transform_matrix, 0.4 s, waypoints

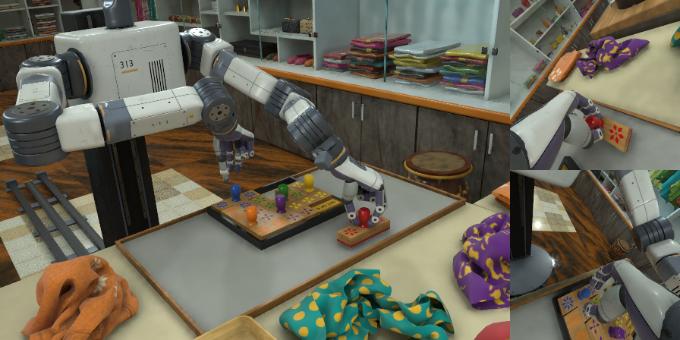R 425 11 114, -2 -2 -100, -48 87 -1, 33, tips 15 23 124, 24 71 125, 6 71 126, -10 41 64, -22 40 58. L 723 110 48, 0 -1 -100, -73 -68 0, 12, tips 15 -32 124, 23 -60 125, 6 -60 125, -10 -40 61, -21 -39 55. Base. Camera 1236 -640 546, -69 62 -39, 69 72 -7
right matrix: -0.874 -0.485 -0.021 0.425 -0.484 0.875 -0.021 0.011 0.029 -0.008 -1.000 0.114; gripper: 0.033; thumb: 0.015 0.023 0.124; index: 0.024 0.071 0.125; middle: 0.006 0.071 0.126; ring: -0.010 0.041 0.064; little: -0.022 0.040 0.058
left matrix: 0.680 -0.733 0.002 0.723 -0.733 -0.680 -0.005 0.110 0.005 0.002 -1.000 0.048; gripper: 0.012; thumb: 0.015 -0.032 0.124; index: 0.023 -0.060 0.125; middle: 0.006 -0.060 0.125; ring: -0.010 -0.040 0.061; little: -0.021 -0.039 0.055
base: 0.000 0.000 0.000

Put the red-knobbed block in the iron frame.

right matrix: -0.990 0.137 -0.016 0.457 0.137 0.991 -0.006 -0.078 0.015 -0.008 -1.000 0.161; gripper: 0.032; middle: 0.006 0.071 0.125; ring: -0.010 0.041 0.065; little: -0.021 0.039 0.059
left matrix: 0.677 -0.736 0.003 0.723 -0.736 -0.677 0.000 0.110 0.002 -0.002 -1.000 0.073; gripper: 0.000; thumb: 0.016 -0.041 0.122; index: 0.023 -0.055 0.124; middle: 0.006 -0.054 0.123; ring: -0.010 -0.041 0.057; little: -0.021 -0.040 0.053
